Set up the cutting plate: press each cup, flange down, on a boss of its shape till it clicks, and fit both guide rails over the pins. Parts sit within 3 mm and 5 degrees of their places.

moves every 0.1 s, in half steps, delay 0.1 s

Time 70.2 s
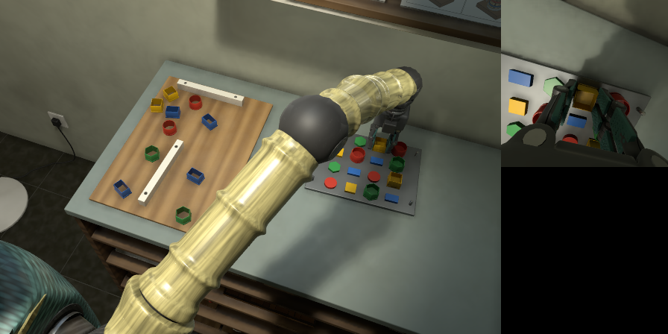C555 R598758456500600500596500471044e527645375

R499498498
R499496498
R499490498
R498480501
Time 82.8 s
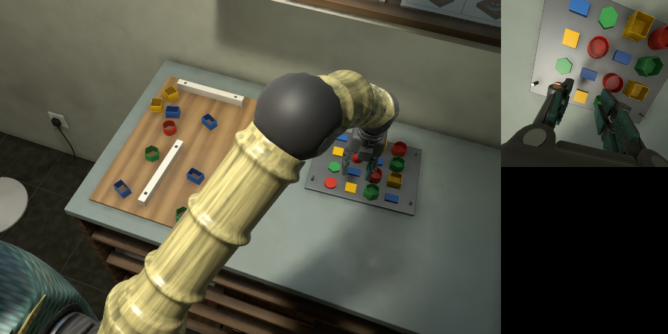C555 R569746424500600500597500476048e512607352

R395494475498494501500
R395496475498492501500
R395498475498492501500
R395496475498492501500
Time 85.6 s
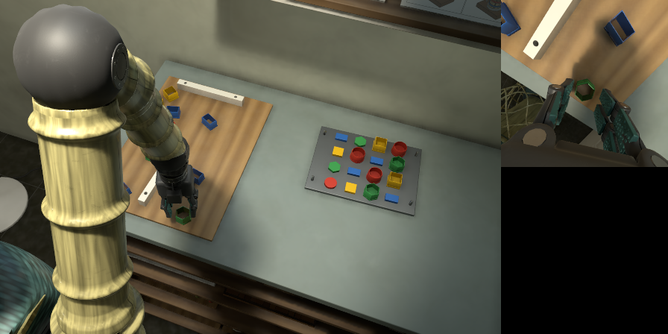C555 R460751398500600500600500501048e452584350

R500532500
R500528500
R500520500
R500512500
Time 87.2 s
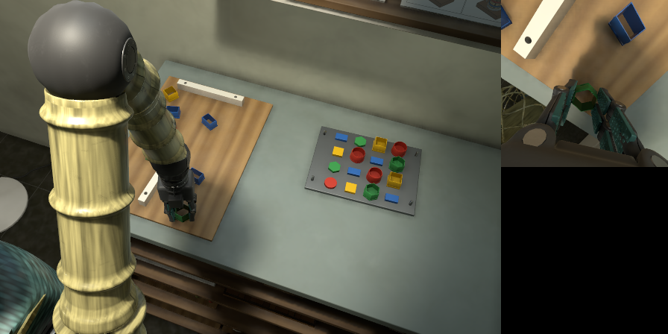C555 R460753398500600500600500503037e453585351

R529462514500502500500
R549472525500504500500
R563482532500506500500
R580490542500506500500
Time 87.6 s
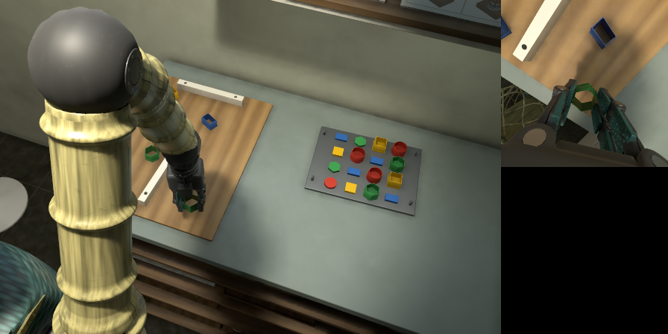C555 R470747403500600500600500500037e459583347

R594494547500506500500
R599496548500508500500
R599496551502508499500
R599496551502508499500
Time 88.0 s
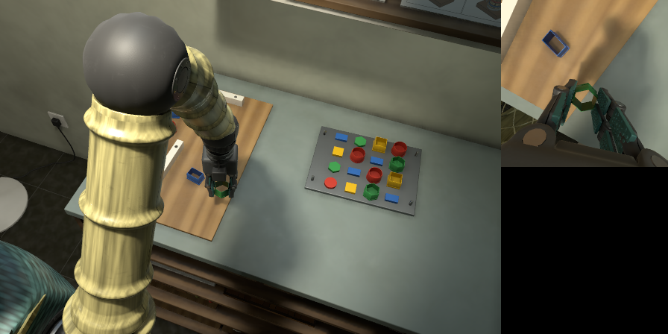C555 R491745414499600500600501495037e472587350

R597496549501508497500
R597498549501506497500
R599498551501506497500
R600496550502508499500
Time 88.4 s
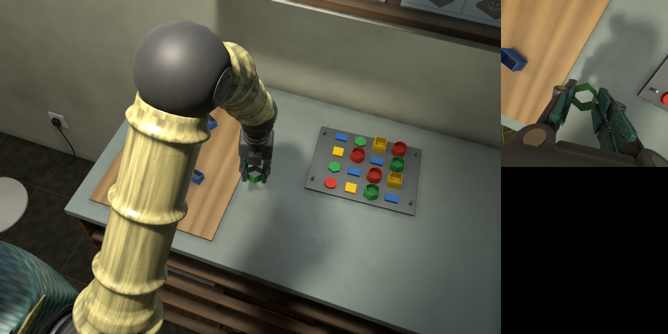C555 R512745424500600500599500490037e483593354

R597496549500508500500
R597498549500508500500
R599498551502508499500
R599498551501508497500
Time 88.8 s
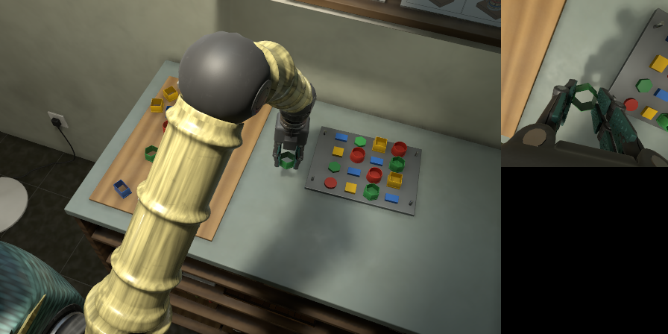C555 R534744435499600500599501484037e495601359

R597498549501508497500
R597500549502506499500
R597502549502506499500
R597504549502508499500
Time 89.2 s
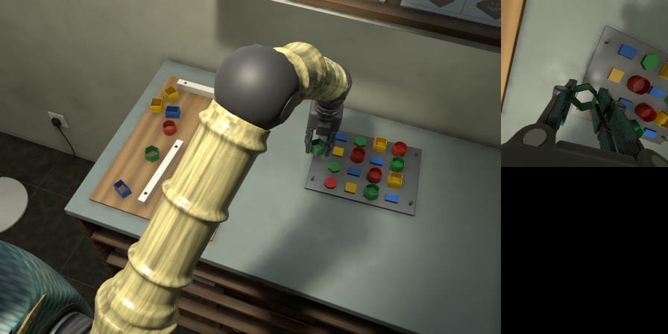C555 R555744445499600500598501479037e506612365

R597508549502508499500
R587510544502506499500
R575514538502506499500
R562514533501506497500
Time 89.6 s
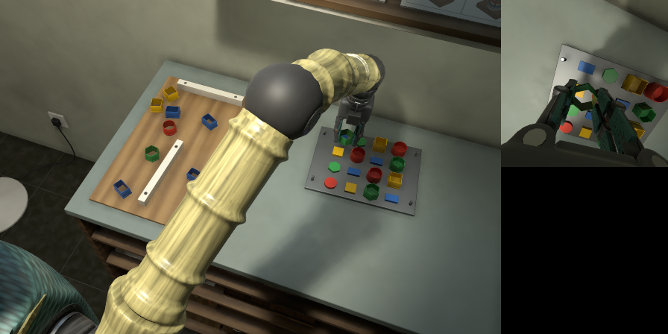C555 R575747455499600500596501474037e515626371

R550514526
R536510521502502499500
R527508515502502499500
R515504507
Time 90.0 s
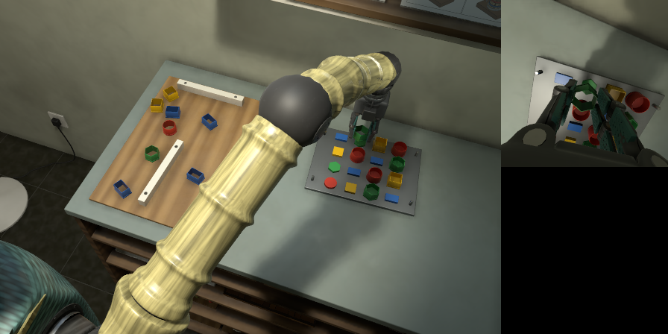C555 R584750460500600500596500471037e519635375

hold
hold
R497498499
R498502501
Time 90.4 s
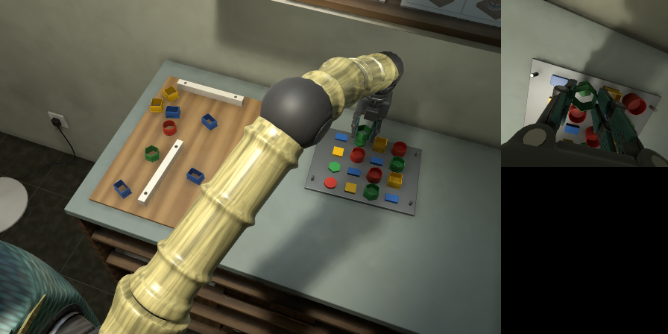C555 R585750460500600500596500471037e519635375

R498512501
R497520499500500500490
R499524498500500500490
R499522498500500500490
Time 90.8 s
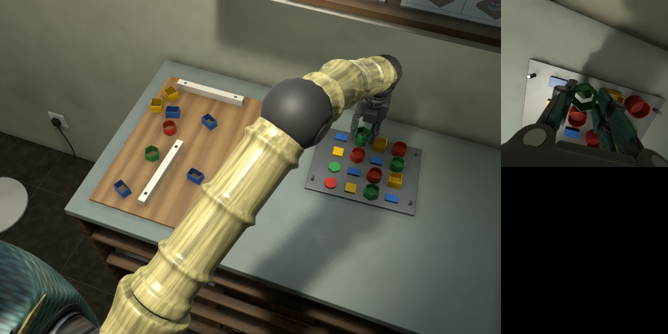C555 R584754460500600500596500471037e520637376

R500518500
R498512501
R497508499
R497510499
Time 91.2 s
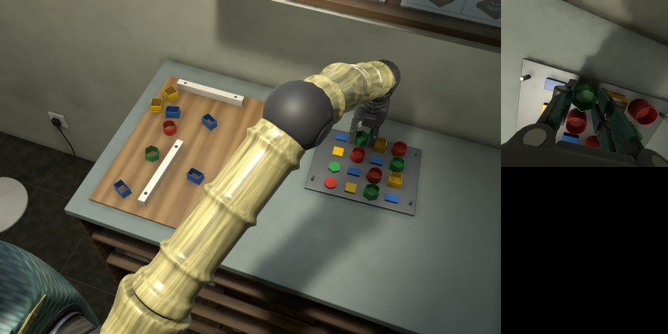C555 R585757460500600500596500471037e520639377

R498516501
R498522501
R497526499
R498534501
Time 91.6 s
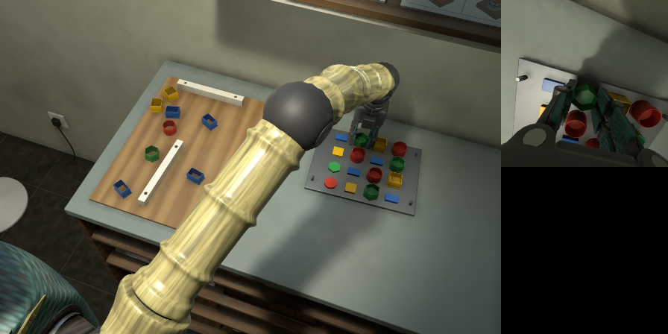C555 R585758460500600500596500471037e521640378

hold
R498532501
R498514501
R497498499
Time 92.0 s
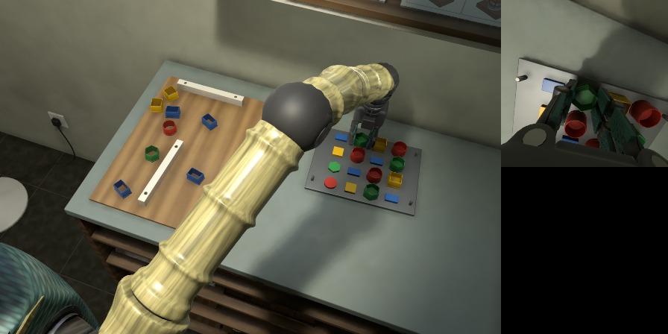C555 R585758460501600500596500471037e521640378

R497494499
R498492501
hold
hold
R497492502500500500510
